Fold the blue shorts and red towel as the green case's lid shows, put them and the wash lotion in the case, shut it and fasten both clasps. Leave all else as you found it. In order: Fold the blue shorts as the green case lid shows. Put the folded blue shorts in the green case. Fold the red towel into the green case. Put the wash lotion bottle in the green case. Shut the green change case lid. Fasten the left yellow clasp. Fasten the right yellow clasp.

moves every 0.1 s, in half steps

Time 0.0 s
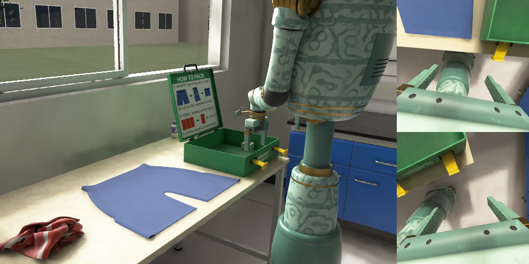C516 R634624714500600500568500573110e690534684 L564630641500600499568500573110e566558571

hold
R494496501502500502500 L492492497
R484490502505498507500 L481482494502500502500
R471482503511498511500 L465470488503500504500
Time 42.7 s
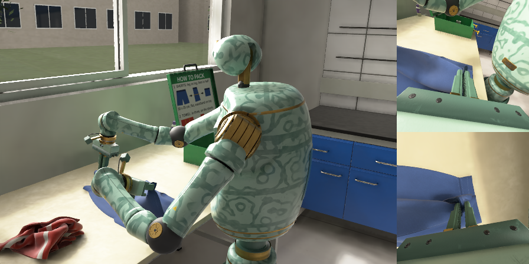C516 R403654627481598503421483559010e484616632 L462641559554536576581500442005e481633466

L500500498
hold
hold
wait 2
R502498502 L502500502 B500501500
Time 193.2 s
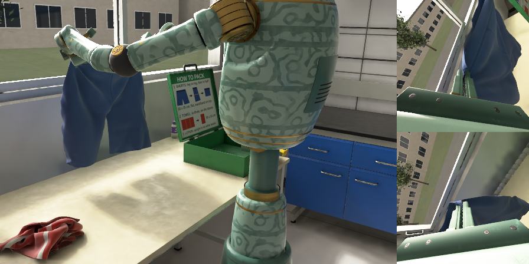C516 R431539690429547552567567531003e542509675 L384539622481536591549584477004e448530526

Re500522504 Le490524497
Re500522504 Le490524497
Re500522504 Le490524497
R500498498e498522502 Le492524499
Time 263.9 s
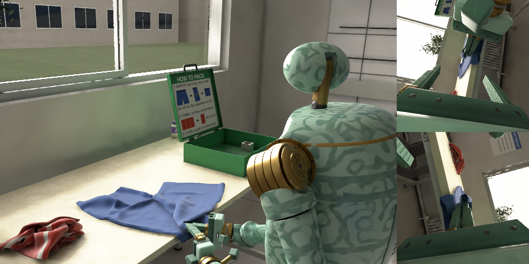C516 R491669541402499518501400501003e616655530 L496667514458500591500600500101e567648414

R502504500502500498500
hold
L500500500
hold
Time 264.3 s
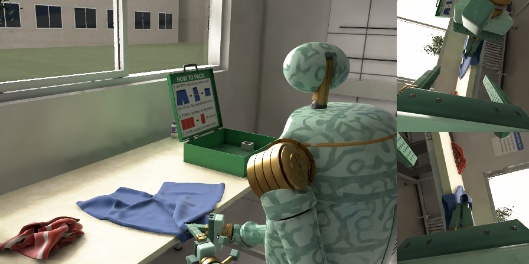C516 R491670541402500519500400500003e616655530 L496668514458500591500600500101e567648414

L500498502498500498497
L494492503495500493500
L487480506496498487495e435504452
L484468514498496484500e358500424
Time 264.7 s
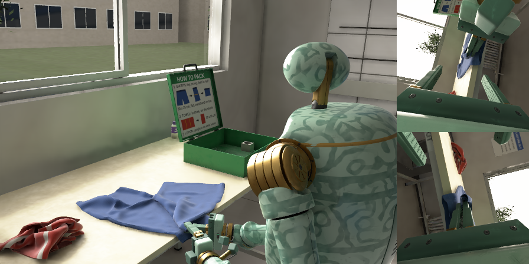C516 R491670541402500519500400500003e616655530 L495666515458504591505600498093e560649409

L483472508494494481500e307482416
L482482498490492481495e325470444
L478482499487492478500
L475472507485490472495
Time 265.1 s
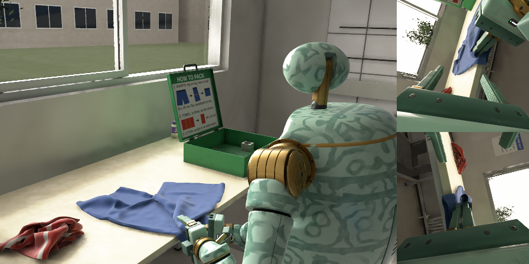C516 R491670541402500519500400500003e616655530 L490660517455515588520598493088e526644397

L471466510484490468500
L472464511484492468500
L474464513484490468500
L477464519486488466503
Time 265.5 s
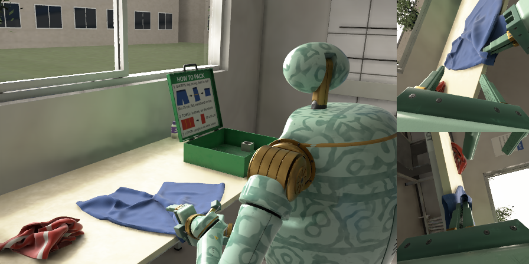C516 R491670541402500519500400500003e616655529 L484653519454536581542589485083e509641403

L482468530488486466500
L487472543490484469504
L490476551491482471500
L491476553491480471505
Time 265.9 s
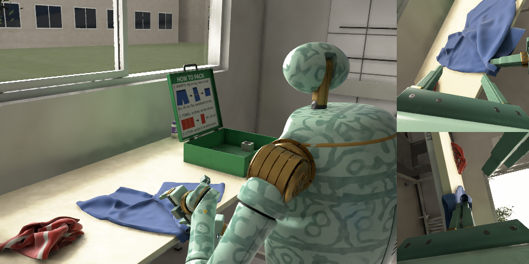C516 R491670541402500519500400500003e616655529 L481647527455552573564576485090e506646421

L491476553494478469500
L492476551494480469504
L492474551491480471500
L492474551491480471504
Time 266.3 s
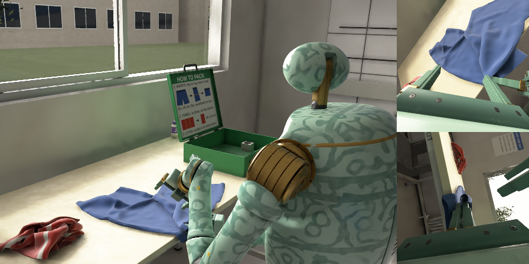C516 R491670541402500519500400500003e616655529 L479641540459567562583556494103e508648446

L494474552493478471500
L494474552493478471505
L494474552491480471500
L494474552491480471500
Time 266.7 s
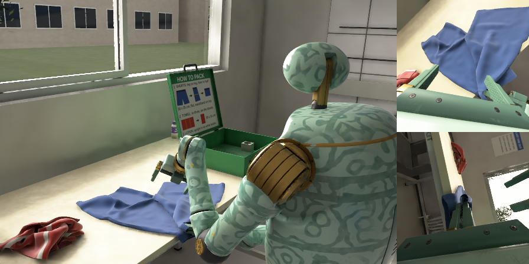C516 R491670541402500519500400500003e616655529 L477637550466577554592539503108e513642469

L496478546495482475500e499454572
L498482534496486481500e483460542
L498488518497492488500e481474522
hold
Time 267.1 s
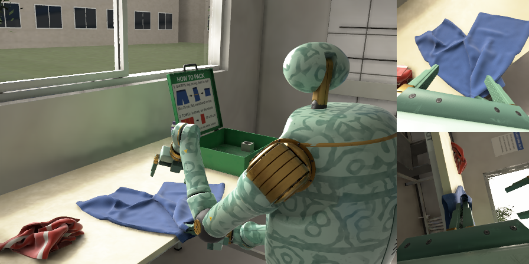C516 R491670541402500519500400500003e616655530 L477633558473584547596524512108e511633480

hold
L500498500
hold
R498498498
R499498496 B500500498
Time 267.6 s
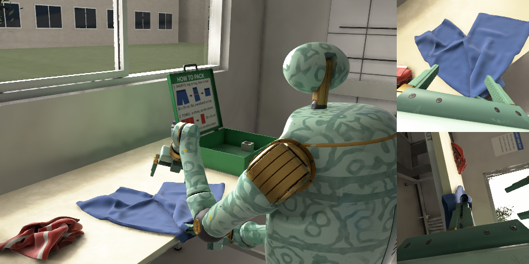C516 R491670541402500519500400500003e616655529 L477633558473584547596524512108e511633480

R497500494500498500500 B500500496
R497500490 B501500494
R496500487502496500500 B501500492
R494500483502494498500 B501500490
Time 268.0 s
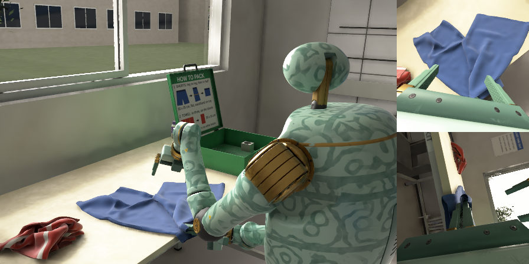C516 R491670540402500519500400501003e616655529 L478633560474584548596524510108e511633482

R492498481500494498500 B501500488
R491498479500494500500 B502500487
R489500476500494500500 B502500485
R487500476500494500500 B502500483
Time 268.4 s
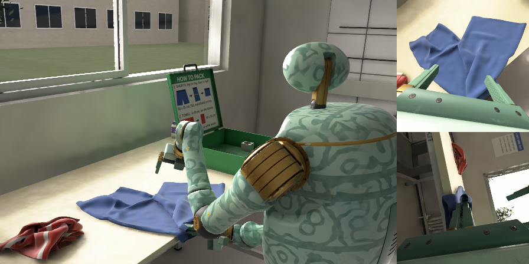C516 R491670540402500518500400500003e616655528 L481633565476584549597524506108e511633485

R487498472500492500500 B502500482
R488498470500492500500 B502499481
R486500468500492500500 B503499479
R486500466500492500500 B503500478
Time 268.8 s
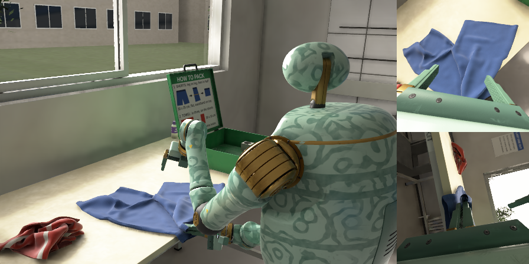C516 R491670541402500519500400500003e616656528 L486633572478584550597524501108e511633491

R484500466500490500500 B502500478
R485500462500490500500 B502500477
R486498464500490500500 B503499476
R484498464500490500500 B503499475
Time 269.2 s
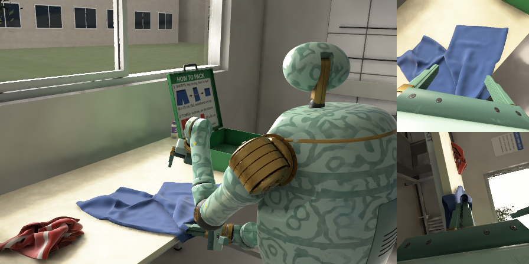C516 R491670540402500519500400500003e616656527 L492633579482584552597524494108e511633497

R482500464500490498500 B503500475
R483500462500490498500 B503500476
R483498462500490500500 B503499476
R484500464500490500500 B503499476
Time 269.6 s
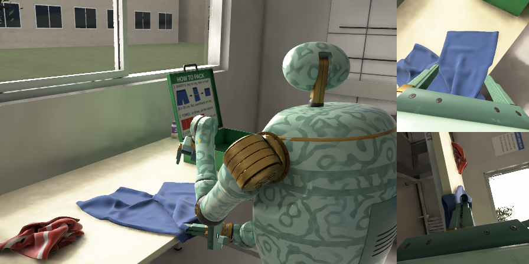C516 R491670541402500519500400500003e616655526 L499633587486584553596524487108e512633503

R486500464500490500500e488498515 B503500476
R484500464500490500500e488498515 B503500476
R484500466500490500500 B502500477
R486498468500490500500 B502500478
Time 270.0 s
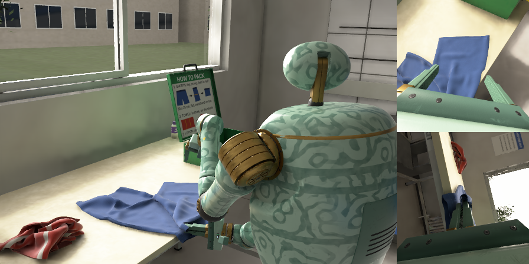C516 R491670541402500519500400501003e616655527 L505633593489584554595524481108e513633509

R486498468500492500500 B503499480
R486500468502492500500 B503499481
R487500472502492500500 B502500482
R489500474500494500500 B502500483
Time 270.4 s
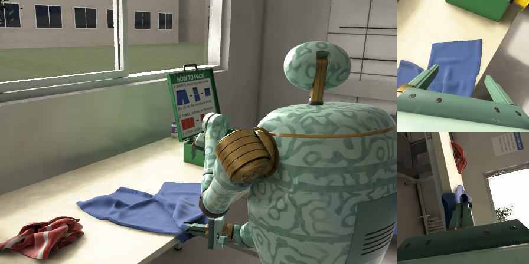C516 R491670541402500519500400500003e616655528 L512633599493584554594524475108e515633514

R489498476500494500500 B502500485
R490498481500494500500 B501500486
R492500483 B501500488
R494500483500496498500 B501500490
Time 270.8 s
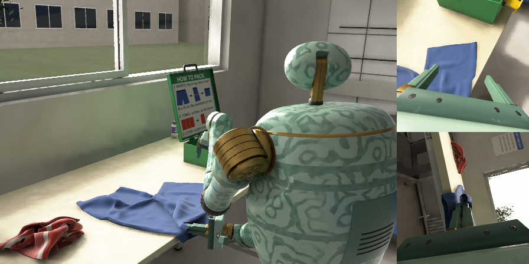C516 R491670541402500519500400500003e616654527 L517633603495584554593524471108e516633518

R496500487 B501500492
R497498492500498500500 B501499494
R497498494 B501499496
hold
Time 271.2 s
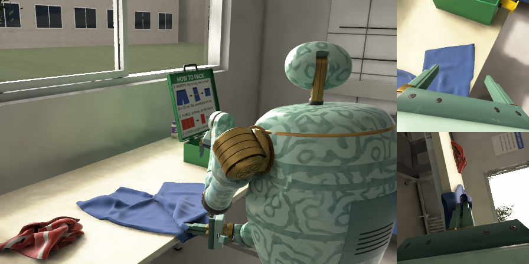C516 R492670542402500520500400500003e617654526 L519633605496584554592524469108e517633520

hold
hold
L500504500500492498500
L500508500499484496496e496500500
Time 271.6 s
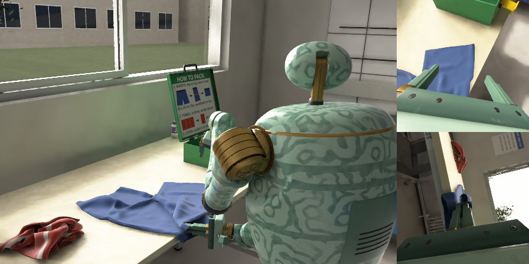C516 R491670541402500520500400500003e616654526 L519633605495584554593524471108e517633520

L502514500497476494500e490498501
L500516502497470494496e492496501
L500518502497466492500e506498503
L500520500497466492495e516500502
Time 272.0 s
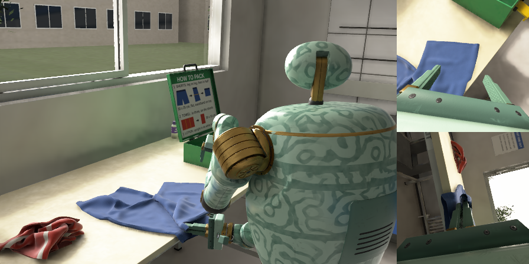C516 R491670541402500520500400500003e616654526 L519636605489585551597520488100e516633520

L502520500497466492500e512500503
L502520500497466492496e505496505
L502520500497466492500e507496505
L502518500497466492496e507494505
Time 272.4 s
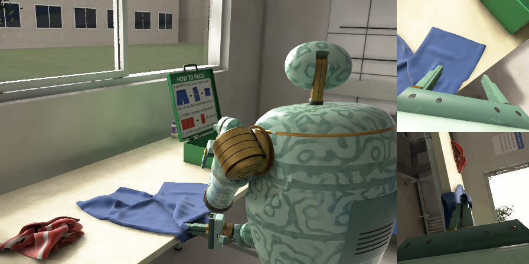C516 R491670541402500520500400500003e616654526 L519641605482587545598512516091e518632521

L502518500497466494500e503494506
L500520500497466494496e501492508
L500520500497466492500e499492508
L502518500497468492495e499490510
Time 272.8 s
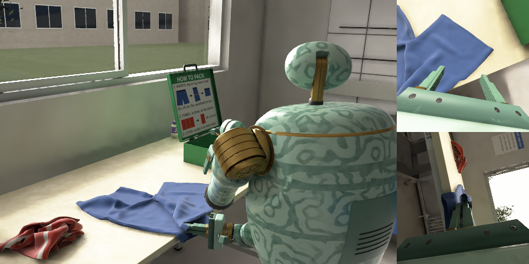C516 R491670541402500520500400500003e616654526 L519645605476589538592509537083e519630523

L502520500497468492500e499488510
L502520500497466492496e501488510
L504518500499466492500e501486510
L504518500497466492496e499486512
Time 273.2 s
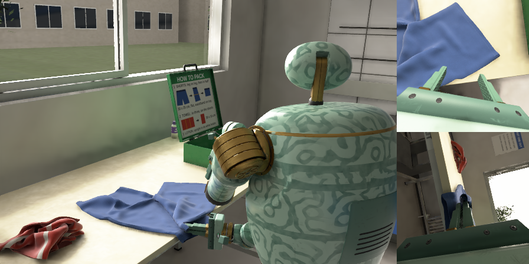C516 R491670541402500520500400500003e616654526 L520650606473592529579504562074e519628525

L502518500497466492500e499484512
L502520498497466492496e499486512
L504518499497466492500e499484512
L502520500497466492495e499482512
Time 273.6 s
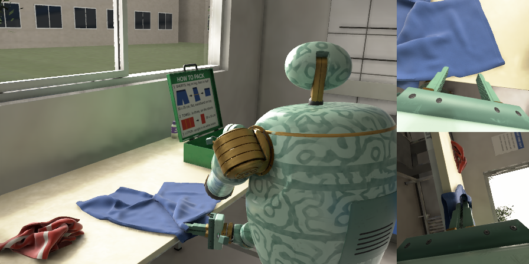C516 R491670541402500520500400500003e616654526 L521654605472594520560501580066e519624528

L504520500497466492500e497480512
L504518500499466490496e497480512
L504518500499466492500e503484512
L504518499497468492500e504482513
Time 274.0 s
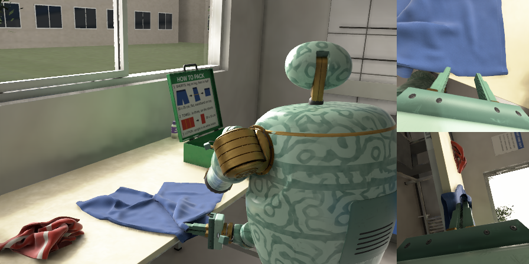C516 R491670541402500520500400500003e616654526 L521658606474596512541500591057e519620531

L504516499497474494500e505486511
L502510500499482494500
L502504500500490496500
L502498500500496498497
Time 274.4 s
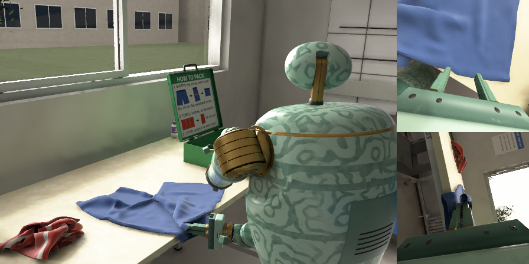C516 R491670541402500520500400500003e616654526 L522661606477597506524500597057e520618533

L500500498500500500497
L500500500500500500497
hold
hold
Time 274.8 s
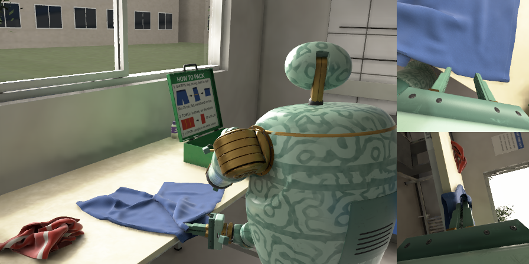C516 R491670541402500520500400500003e616654526 L522661606477597506523500597054e520618533

hold
L502506498
L502516498
L502528500500502502500
